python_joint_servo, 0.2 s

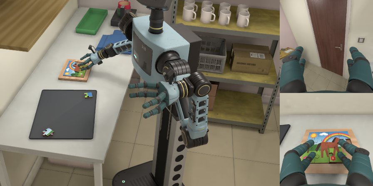R joints -51 21 41 84 132 -17 3, 206 -647 66, 75 -40 -53, -49 -87 -4, 60, tips 19 -38 131, 19 38 131, -19 38 131, -19 -38 131. L joints 3 44 73 132 -97 85 -100, 360 469 628, 99 -8 -7, -9 -99 -12, 112, tips 19 66 131, 19 -66 131, -19 -66 131, -19 66 131. Torso joints 833. Base. Camera 802 1316 1381, -37 -71 -60, -90 43 4
right.servo_j([-0.897, 0.373, 0.715, 1.461, 2.298, -0.300, 0.047])
right.gripper.move(0.060)
right.move_thumb(0.019, -0.038, 0.131)
right.move_index(0.019, 0.038, 0.131)
right.move_middle(-0.019, 0.038, 0.131)
right.move_ring(-0.019, -0.038, 0.131)
left.servo_j([0.058, 0.774, 1.282, 2.305, -1.692, 1.491, -1.745])
left.gripper.move(0.112)
left.move_thumb(0.019, 0.066, 0.131)
left.move_index(0.019, -0.066, 0.131)
left.move_middle(-0.019, -0.066, 0.131)
left.move_ring(-0.019, 0.066, 0.131)
torso.move(0.833)
base.move(0.000, 0.000, 0.000)

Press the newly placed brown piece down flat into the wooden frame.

right.servo_j([-0.872, 0.364, 0.692, 1.460, 2.291, -0.292, 0.049])
